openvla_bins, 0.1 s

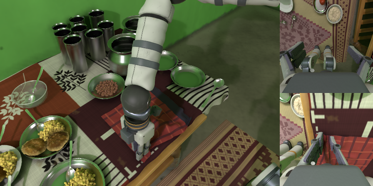R -4 173 649, 2 69 72, -69 -51 51, 20. L 222 275 398, 2 69 72, -60 -57 56, 120. Camera 612, -2 -69 -72

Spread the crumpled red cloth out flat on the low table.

130 130 126 128 128 128 43 128 128 128 128 128 128 255
